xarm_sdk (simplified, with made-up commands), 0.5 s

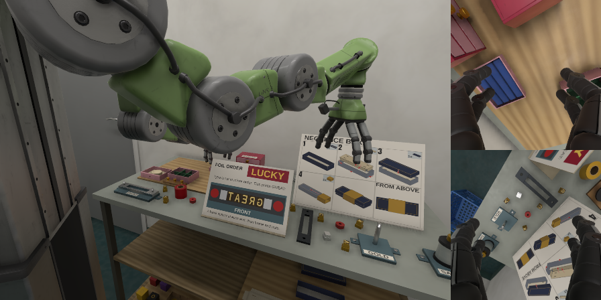R 635 36 280, 0 0 -100, 0 100 0, 126, tips 18 -74 147, 18 74 147, -18 74 147, -18 -74 147. L 398 557 106, 1 1 -100, -93 -38 -1, 97, tips 18 57 147, 18 -57 146, -18 -57 147, -18 57 147. Base. Camera 142 -448 456, 27 92 -28, 96 -28 1
right.set_servo_cartesian([634.9, 35.6, 279.5, -179.9, -0.2, 180.0])
right.set_gripper_position(850)
right.move_thumb(18.4, -73.8, 146.7)
right.move_index(18.4, 73.6, 146.7)
right.move_middle(-18.4, 73.6, 146.7)
right.move_ring(-18.4, -73.6, 146.7)
left.set_servo_cartesian([398.3, 556.7, 105.6, -179.3, 0.1, -67.9])
left.set_gripper_position(655)
left.move_thumb(18.3, 56.5, 146.7)
left.move_index(18.4, -56.6, 146.5)
left.move_middle(-18.4, -56.5, 146.7)
left.move_ring(-18.4, 56.5, 146.6)
base.move(0.0, 0.0, 0.0)

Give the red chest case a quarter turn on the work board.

right.set_servo_cartesian([635.3, 36.1, 279.5, -179.9, 0.0, 180.0])
left.set_servo_cartesian([428.1, 454.7, 155.1, -179.8, -0.4, -112.2])
left.set_gripper_position(850)
left.move_thumb(18.3, 74.0, 146.8)
left.move_index(18.4, -73.8, 146.6)
left.move_middle(-18.4, -73.6, 146.6)
left.move_ring(-18.4, 73.8, 146.7)
